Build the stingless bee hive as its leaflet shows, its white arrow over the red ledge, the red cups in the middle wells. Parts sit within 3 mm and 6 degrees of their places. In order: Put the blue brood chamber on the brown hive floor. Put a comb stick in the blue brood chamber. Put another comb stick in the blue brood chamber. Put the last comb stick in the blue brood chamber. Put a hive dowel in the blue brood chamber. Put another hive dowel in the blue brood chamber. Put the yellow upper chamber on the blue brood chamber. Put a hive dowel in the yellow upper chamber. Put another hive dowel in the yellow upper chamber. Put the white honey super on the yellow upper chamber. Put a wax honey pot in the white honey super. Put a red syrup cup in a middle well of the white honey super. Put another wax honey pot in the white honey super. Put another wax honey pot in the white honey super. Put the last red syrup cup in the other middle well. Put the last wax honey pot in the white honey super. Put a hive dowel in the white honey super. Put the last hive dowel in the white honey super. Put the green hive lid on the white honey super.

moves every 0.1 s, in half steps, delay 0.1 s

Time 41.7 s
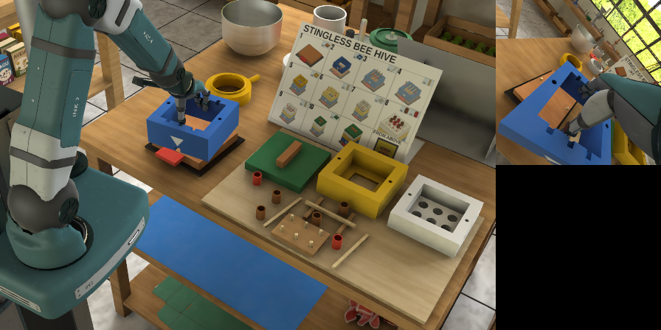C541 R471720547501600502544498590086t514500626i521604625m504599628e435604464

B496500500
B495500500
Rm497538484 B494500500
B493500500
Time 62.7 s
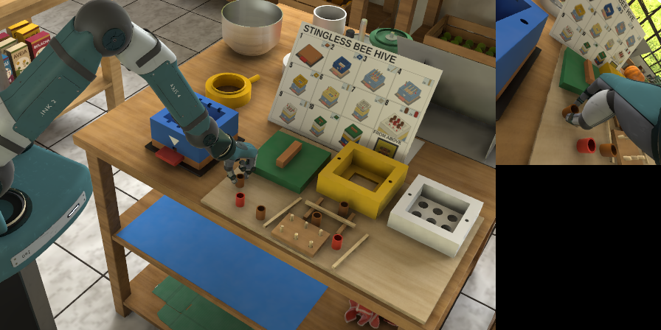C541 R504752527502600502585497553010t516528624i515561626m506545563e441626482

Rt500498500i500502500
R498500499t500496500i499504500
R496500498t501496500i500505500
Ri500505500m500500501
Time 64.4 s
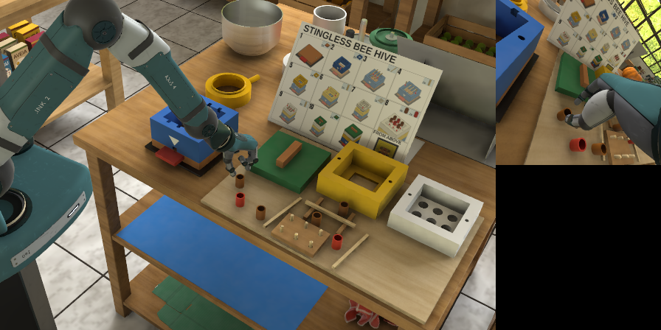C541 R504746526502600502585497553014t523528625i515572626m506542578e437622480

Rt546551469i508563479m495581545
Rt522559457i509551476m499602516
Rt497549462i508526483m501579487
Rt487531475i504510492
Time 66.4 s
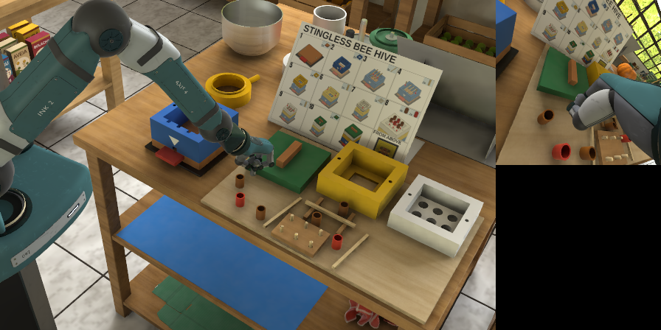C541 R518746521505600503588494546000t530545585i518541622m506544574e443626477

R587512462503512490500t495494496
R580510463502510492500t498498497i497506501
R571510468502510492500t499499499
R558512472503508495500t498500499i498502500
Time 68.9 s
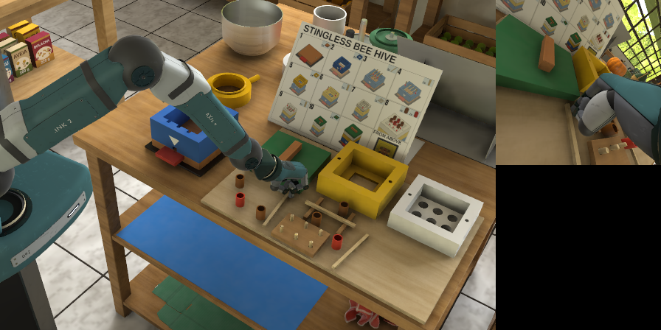C541 R535757517513599505590486540000t521544580i517547624m506544574e454640477

R479500512500496500500
R487492509
R496478503
R503464499
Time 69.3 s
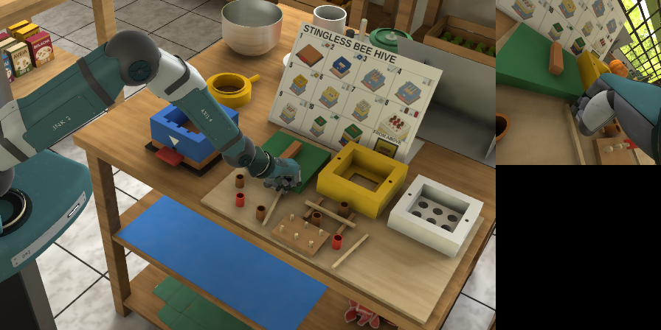C541 R532755519513599506590486542000t521544580i517547624m506544574e452637478

R503456499
R500460500
R500468500
R498480499
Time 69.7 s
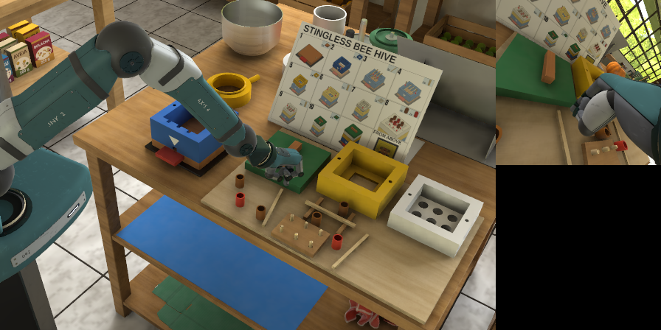C541 R532747519513599506590486542000t521544580i517547624m506544574e449632476

hold
R500498500
hold
hold
R507498486500502500500
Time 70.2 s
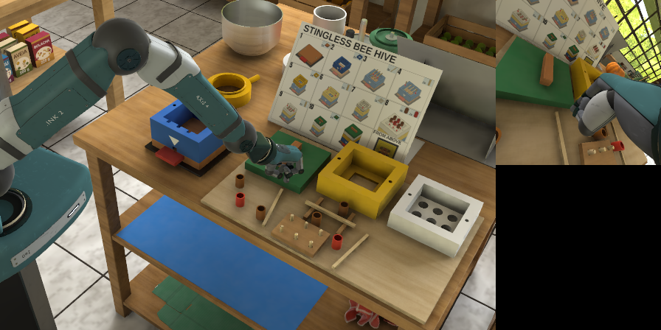C541 R532746519512599506590486542000t521544580i517547624m506544574e449632476

R513498469500506500500
R522496451500510500500
R529496436500512500500
R537496418500516500500
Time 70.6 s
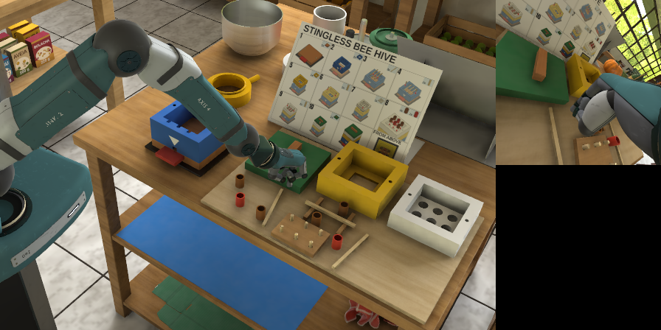C541 R535746512513599505592486537000t521544580i517547624m506544574e450631472

R542496405500518500500
R544496399500518500500
R545498397500518500500
R545500397501518498500
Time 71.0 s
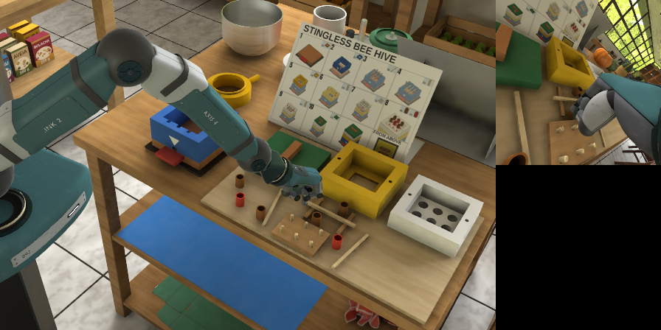C541 R544745493513599503596487526000t521544580i517547624m506544574e453632464

R543506401501518498500
R538512412500516500500
R533518423500514500500
R526522437498510499500
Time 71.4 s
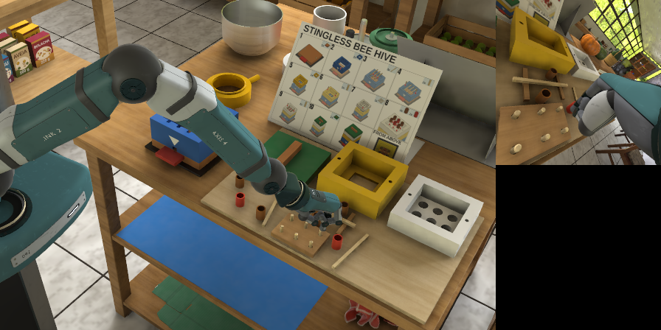C541 R553747475514599502598486514000t521544580i517547624m506544574e457636456

R520524450498508499500
R515520465
R509516478500504500500
R503508488
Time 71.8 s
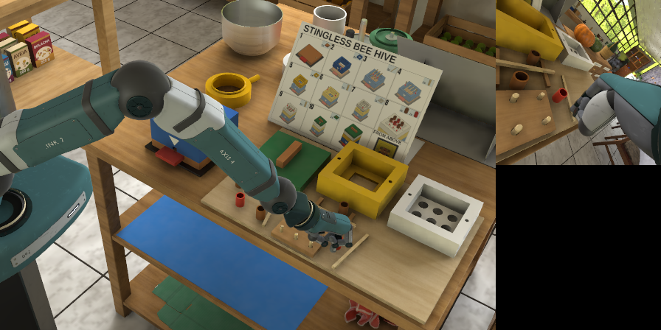C541 R557751466514599501599486509000t521544580i517547624m506544574e460640453

hold
hold
hold
R500510500
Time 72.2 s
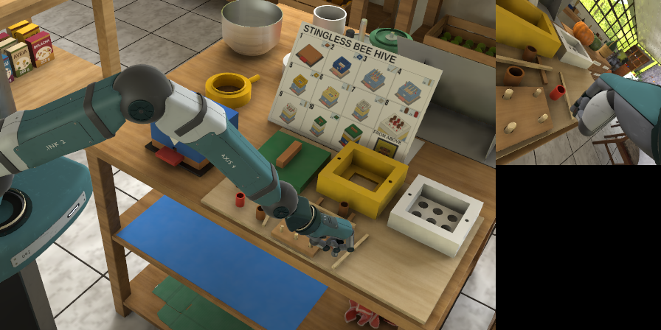C541 R557752465514599501599486508000t521544580i517547624m506544574e460640453

R500522500
R500526500
R501522498
R506512492
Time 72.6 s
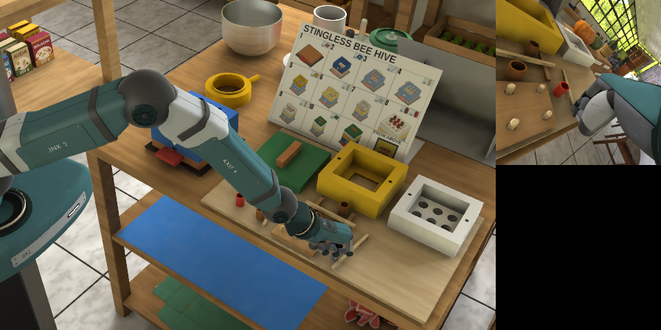C541 R557756465514599501599486508000t521544580i517547624m506544574e462643453

R514504485501502498500
R519500480500504500500
R521500479500504500500
R523500480
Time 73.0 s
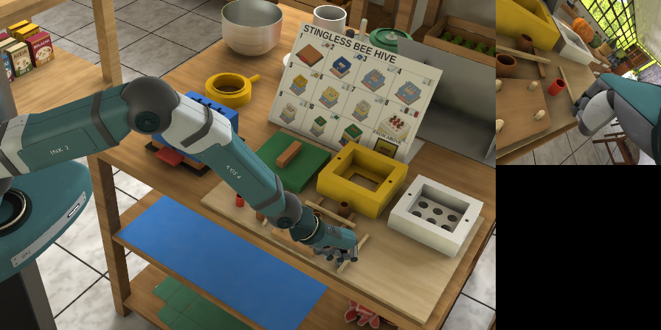C541 R560757461514599501599486506000t521544580i517547624m506544574e463646451

R525500481500504500500
R525500481
R526498484
R522498486501502498500
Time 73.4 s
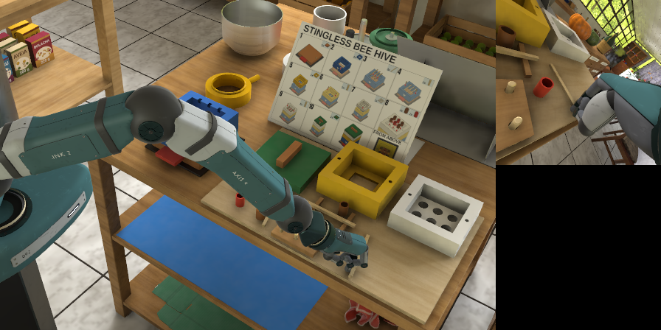C541 R566757458513599500599487504000t521544580i517547624m506544574e465650450

R518498491501502498500
R507486495
R498474499
R496468500
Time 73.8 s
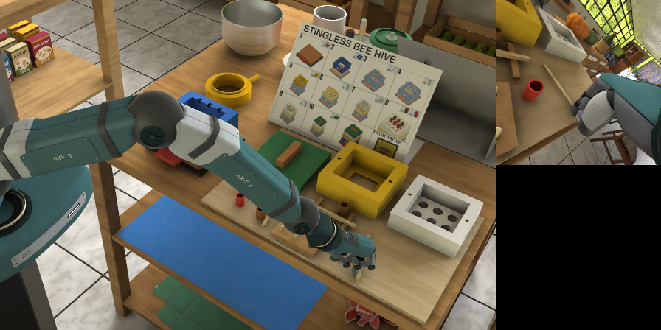C541 R568754457514599501599486503000t521544580i517547624m506544574e465649449

R497474501
R500484500
hold
hold
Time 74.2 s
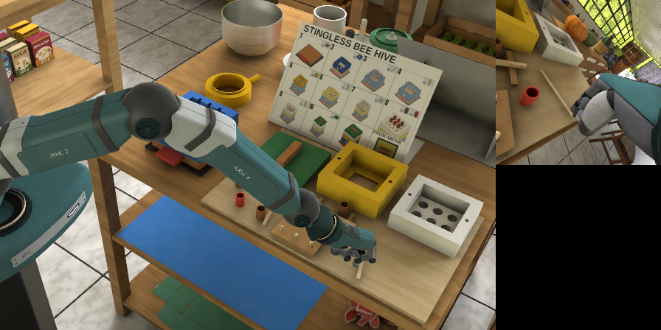C541 R567751457514599501599486503000t521544580i517547624m506544574e463647449

hold
Rt500500502i500504501
Rt499499516i498518504
Rt497482537i497536504
Rt495454541i498546501
Rt496449527i500540497
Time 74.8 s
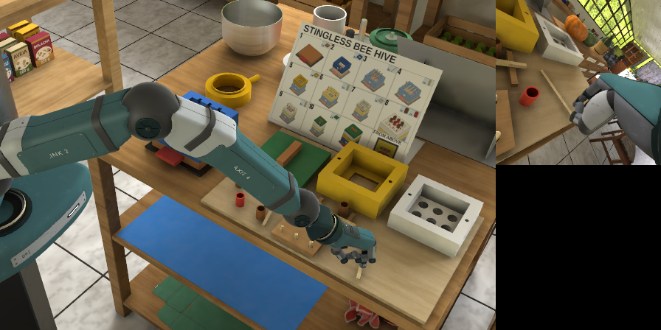C541 R567751457514599501599486503017t518529616i515578629m506544574e464647449

Rt497462508i500527495
Rt499481498
Rt499492498i500506498
hold
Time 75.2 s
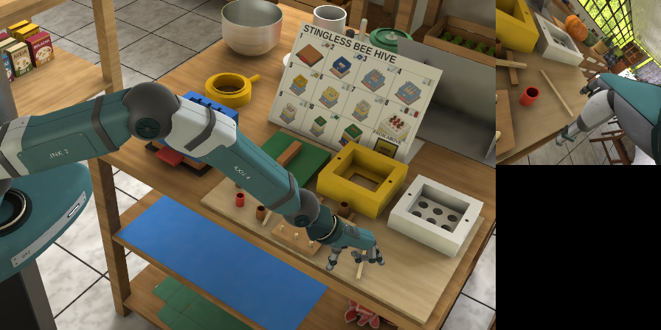C541 R567751457514599501599486503071t515489623i515605624m506544574e464647449

hold
R505496504502502501500t500513501i500489501
R506494510505504503500t500511501i500483499
R509492513508508502500t500513500i500485496
R510492516513510502500t500509496i500486486
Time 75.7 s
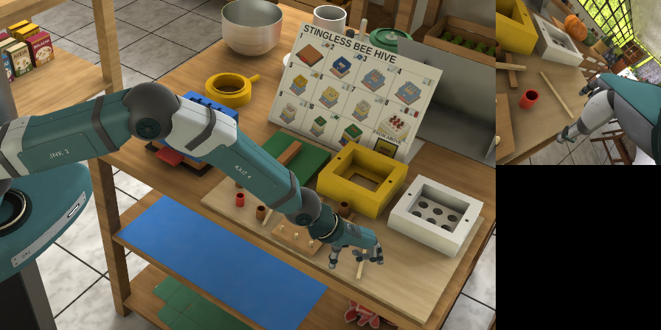C541 R568750458513599503599487501054t515499624i515591624m506544574e464647450

R512492517514514503500t500511489i501488484
R512492517518516504500t500512483i501490488
R511492514518518504500t501510486i502490495
R511490514518518504500t501512492i501490499
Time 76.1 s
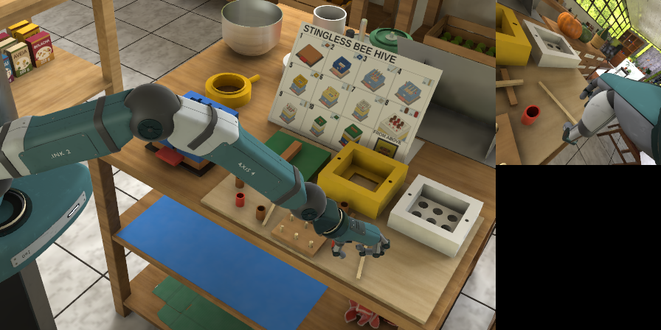C541 R570748462512599512599490490032t516513612i516576608m506544574e464648451

R509492513517518506500t501511497i501490500
R509494513515516505500t501512499i500495500
R508496511513514504500i501496500
R506496510513512502500t500499500i500499499
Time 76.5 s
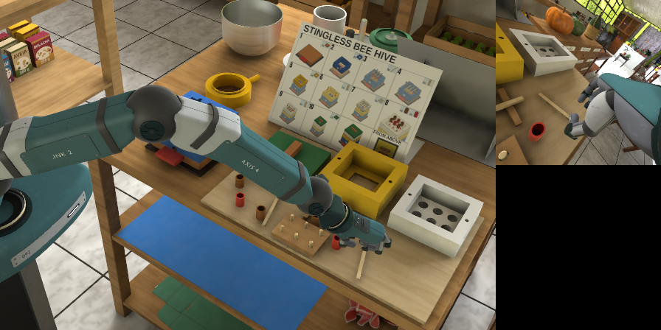C541 R572747465510597523597495477013t517526607i517566608m506544574e465650452

R506496510510510503500t500496499i501496499m500500498
R506498510508508502500t501500500i500499500m499500500
R508506511506506501500t501503500m500500501
R506518510505504503500t500504500m500500501
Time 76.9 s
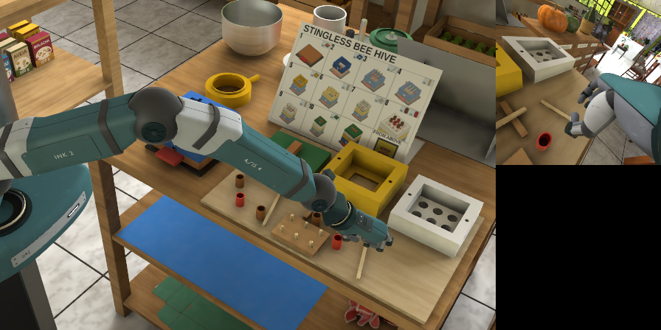C541 R574746467510595529595499470012t518526606i518563607m506543574e465652452

R505530507504502502500t499500500i500499500
R503536504t499502499i500497499m500500498
R501538503t500501500i500499500m500501500
R500534500i500501500m500500501
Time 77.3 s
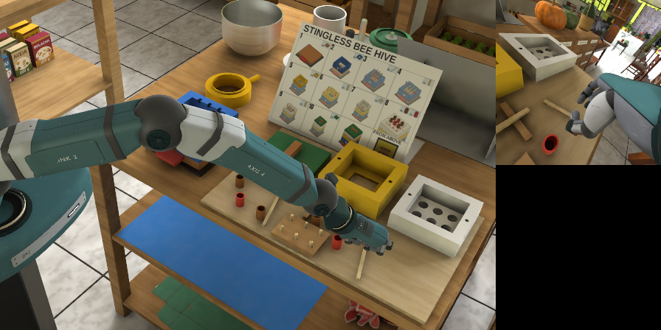C541 R575753469510595530595500468009t517529606i518562607m506543573e467657453

R500528500m500500501
R500516500
R500508500
hold
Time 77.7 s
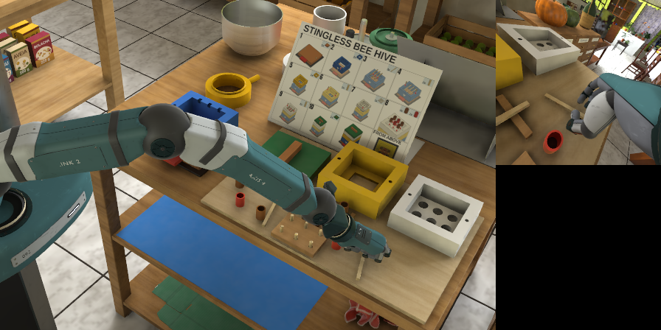C541 R575758469510595530595500469009t517530606i518564607m506544574e468660453

hold
hold
R498502499
R498508499500502500500
R500512500
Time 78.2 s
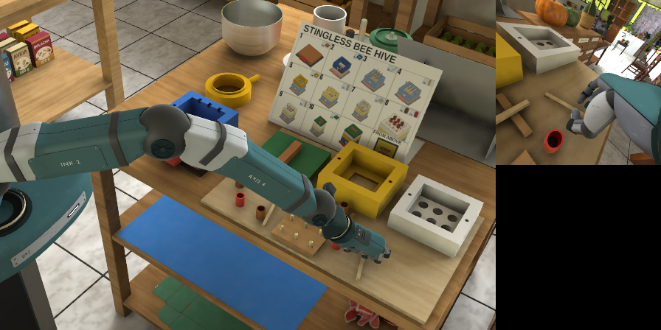C541 R575759469510595530595500468009t517530606i518564607m506544574e468661453

R500512500
R500512500500502500500
R498512499
R500510500
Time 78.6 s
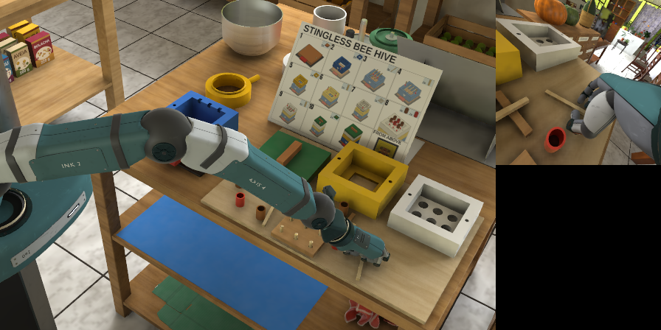C541 R575761469510595531595500468009t517530606i518564607m506544574e468662453

R500508500500500500500
R500506500
R500508500
Rt500500501
Rt500505501i500496501
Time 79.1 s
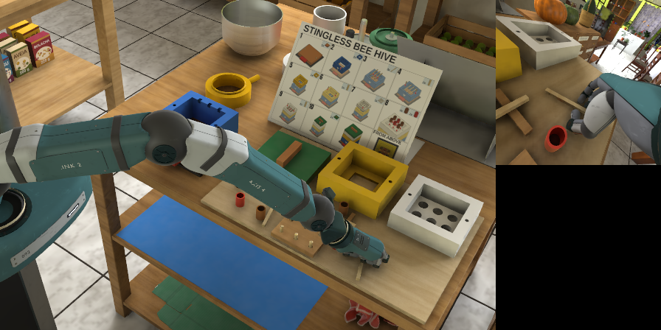C541 R575762469510595531595500468009t518530606i518564607m506544574e469663453

R502502501
Ri500495500
R500502500i501495500
Ri501495500
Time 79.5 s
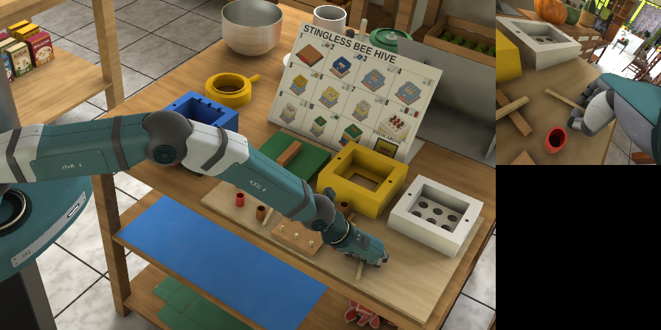C541 R575762469510595531595500468002t518534606i518559608m506543574e469663453

Rt500497500i501495500
Ri500495500
Rt500500499i500499499
Rt500503499i500499499m500500498
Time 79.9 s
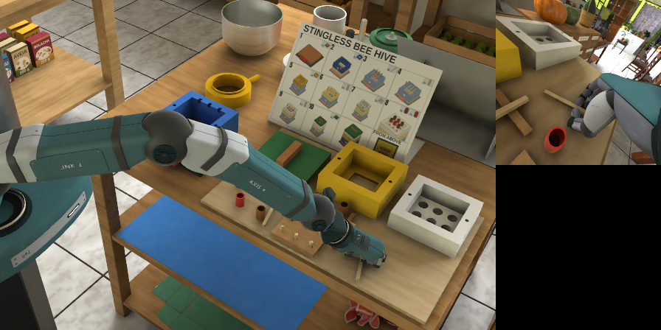C541 R575762469510595531595500468001t518532606i519554608m506543574e469663453

Rm500500497
Ri500498499m500500497
Rt500502499m500500497
Rm500500497
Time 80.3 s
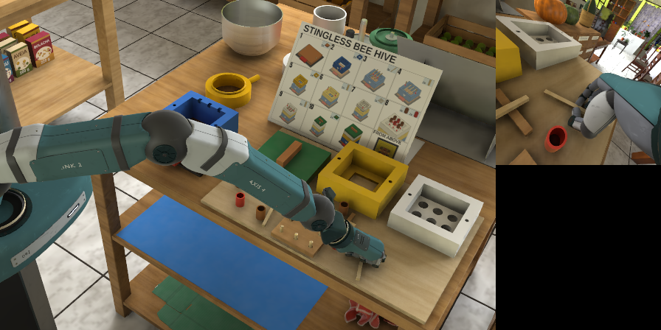C541 R575762469510595531595500468000t518535606i519554607m506544571e469663453

Rt499501500i500498500m500500497
R500498500
R500492500
R500486500t500501500i500498499
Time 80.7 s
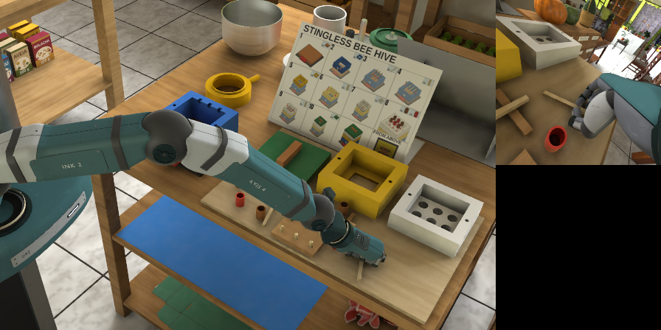C541 R575761469510595531595500468000t517535606i519554608m506544568e468663453

R500478500
R499472502
R495464506
R489458519500496500500t501503499i501497498
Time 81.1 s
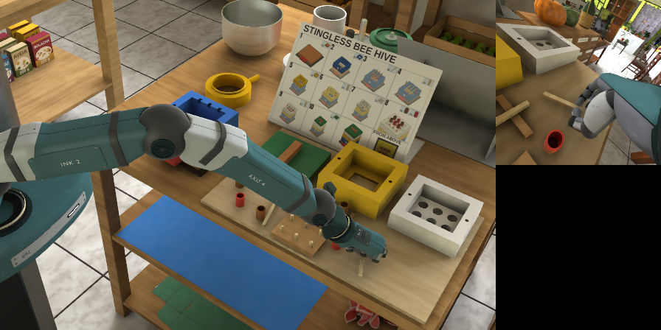C541 R575756469510595531595500468000t517534606i519554608m506544568e467658453

R479458534500494500500
R468462553500492500500
R457466570500488500500
R448470584500486500500
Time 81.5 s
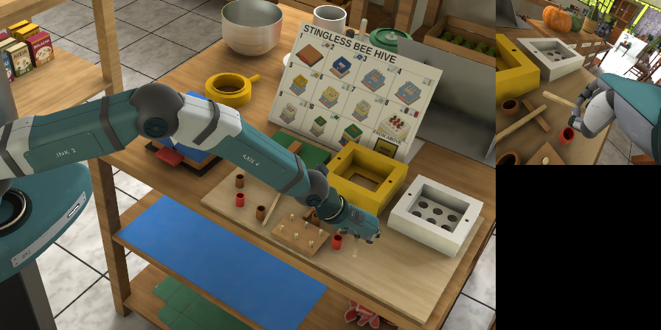C541 R568748479509595531596500473000t518535606i519554608m506544568e464648457

R446470589499484502500
R444472593499484502500
R443476595500484500500
R443480595500484500500
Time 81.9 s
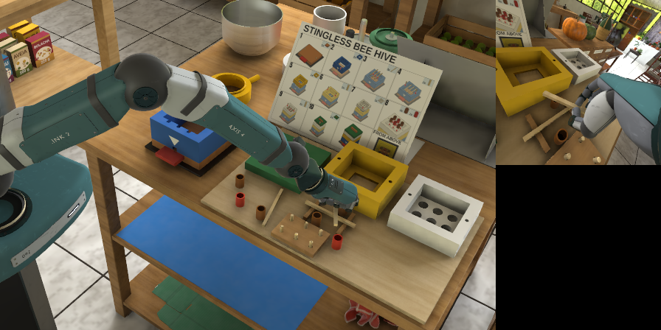C541 R557742497505595532599500484000t518535606i519554608m506544568e458639465

R443484595499484502500
R442488596499482502500
R439492597500482500500
R441490598500482500500
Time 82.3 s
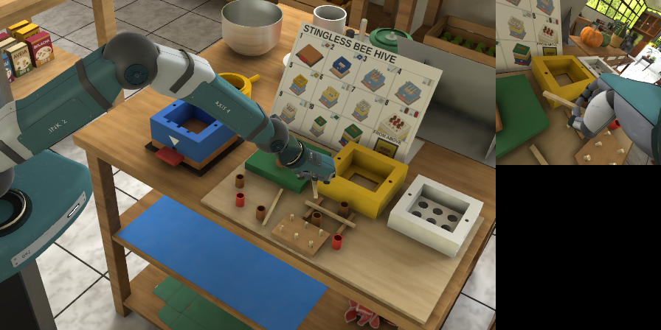C541 R545739516501595532600500497000t518535606i519554608m506544568e452634472

R440490596502482501500
R442488596502482501500
R440490596500482500500
R441490598499482502500
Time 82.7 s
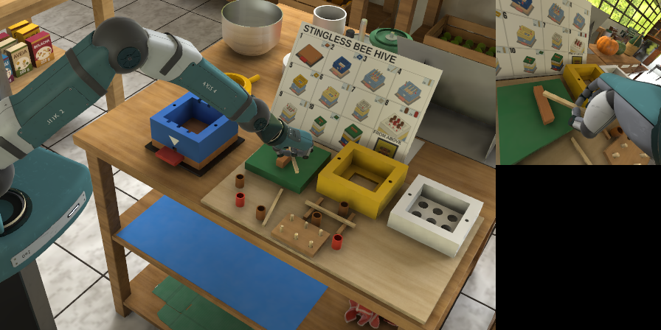C541 R533737535497595532600500510000t518535606i519554608m506544568e447632480

R442490596500482500500
R442490596500482500500
R440490596500482500500
R439490597500482500500
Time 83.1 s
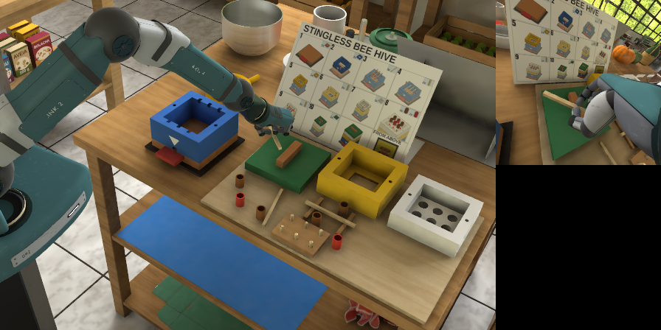C541 R521736555493595531597500523000t518535606i519554608m506544568e442632488

R439492597500482500500
R439492595500482500500
R439492595500482500500
R440492596502484501500
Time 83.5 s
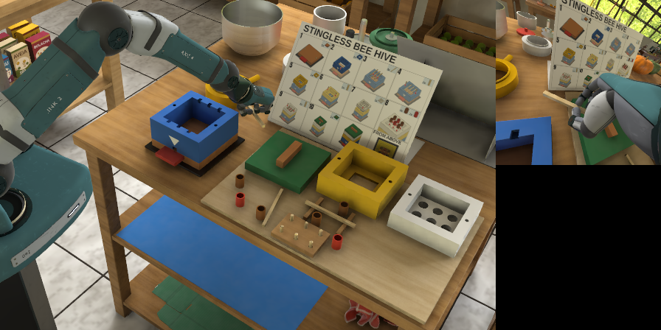C541 R509734574489595530594500535000t518535606i519554608m506544568e437634496

R441494594502484501500
R444494588500484500500
R450494580500486500500t500503499m500500499
R456494568502488501500
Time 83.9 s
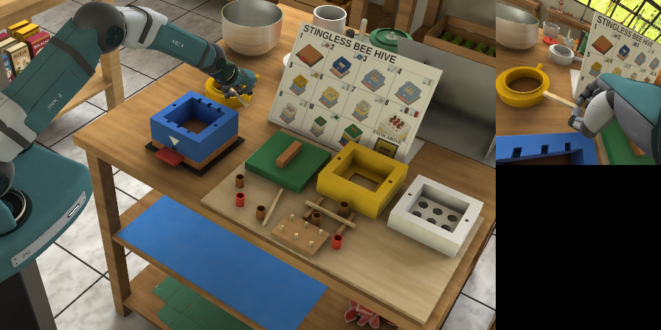C541 R498733592485595528589501545000t518535606i519554608m506544568e433638503

R464496556502490501500
R472496544500492500500t500502499
R478498532i500497499
R487498518503498499500m500500501
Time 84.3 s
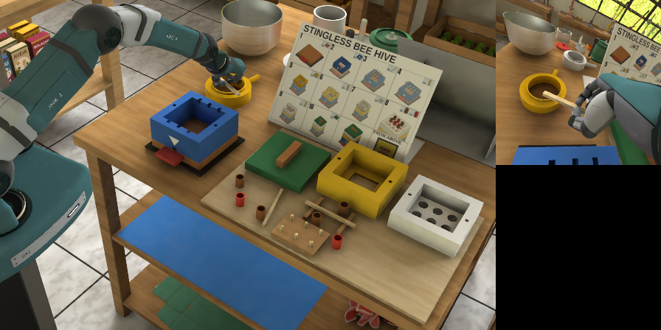C541 R492732601483595527587501550000t518535606i519554608m506544567e431641507

R494498508
hold
hold
hold
B498500497
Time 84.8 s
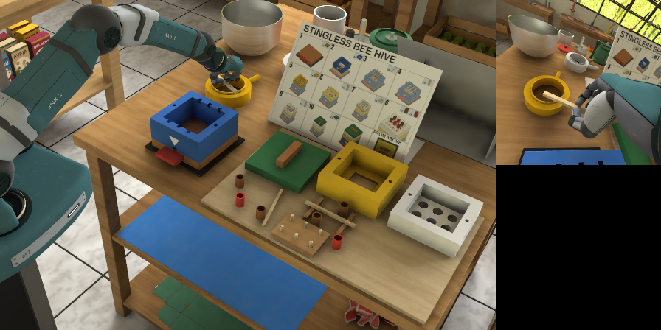C541 R491732602484595528586500550000t518535606i519554608m506543568e430641507

B490500488
B478501474
B464501460
R498498499 B453502448
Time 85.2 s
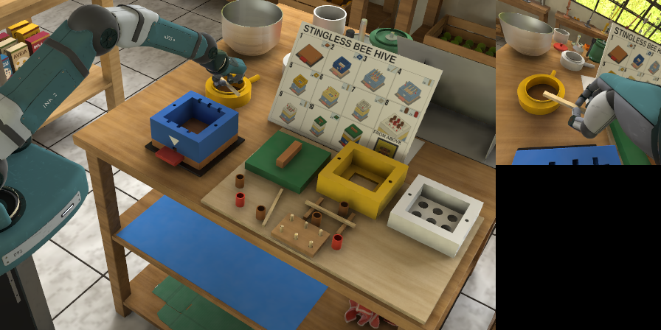C541 R494732598486595529590500544000t518535606i519554608m506544568e427641507

B445503438
R501500498 B439504429
B434504425
R500500500 B432505423
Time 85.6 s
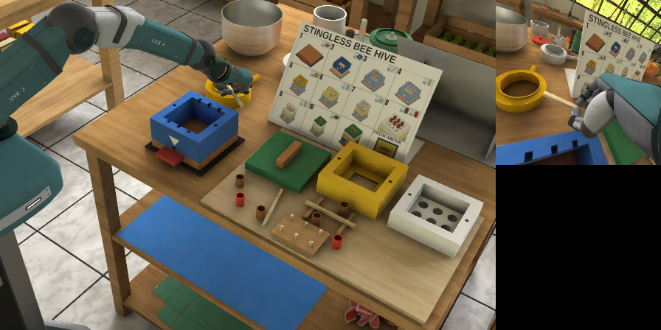C541 R499732584492595531597500526000t518535606i519554608m506543568e416641509

R500500500 B434505424
B438504429
B444503438
B453503447
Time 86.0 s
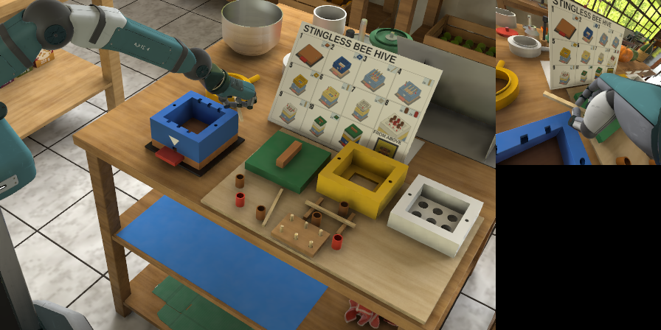C541 R502732570498595532600500506000t518535606i519554608m506543568e405641513

R500500500 B464502459
R501500498 B477501474
B489501489
R499500502 B494501494
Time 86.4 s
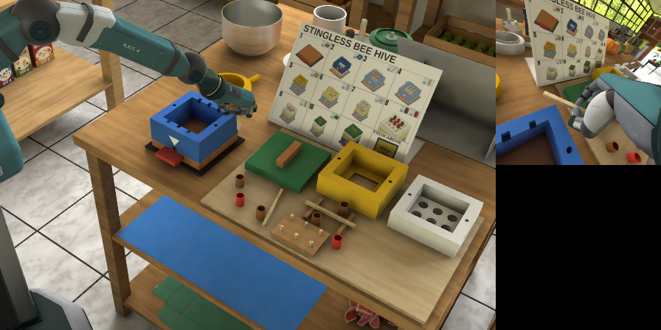C541 R501732564501595532600500497000t518535606i519554608m506543568e400641516

R500500500 B489501492
B480501484
B470501479
B462501475
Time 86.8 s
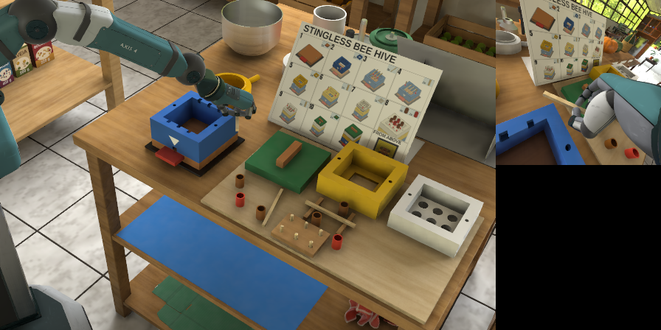C541 R500732563502595533600500493000t518535606i519554608m506543568e397641519

R501500498 B454502469
B447502463
B440502459
R497498501 B435503456
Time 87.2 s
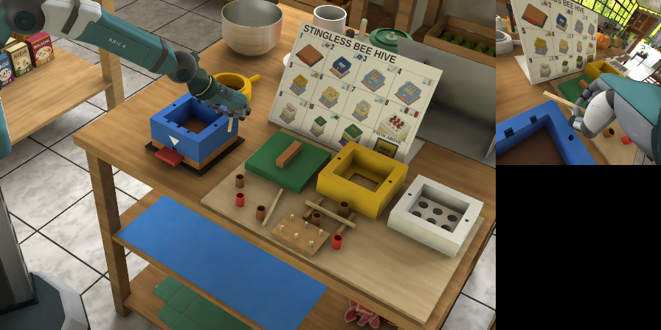C541 R496732563506595532598500483000t518535606i519554608m506543568e389641530

B431503450
B429504449
B427504448
B426504447
